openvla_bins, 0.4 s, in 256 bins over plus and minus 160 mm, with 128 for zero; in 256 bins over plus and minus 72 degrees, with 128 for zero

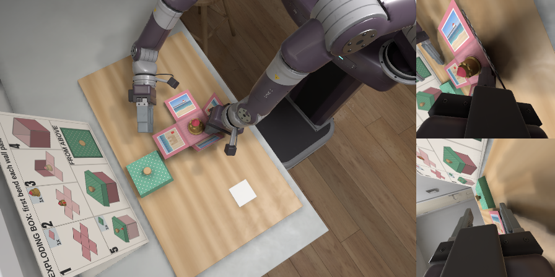R -184 -29 841, 1 100 2, 0 -2 100, 62. L 5 -29 863, -46 19 87, 85 37 37, 0. Base. Camera 1622, 0 -34 -94

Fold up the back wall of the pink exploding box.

129 130 131 127 128 129 169 128 128 128 128 128 128 0 128 128 128
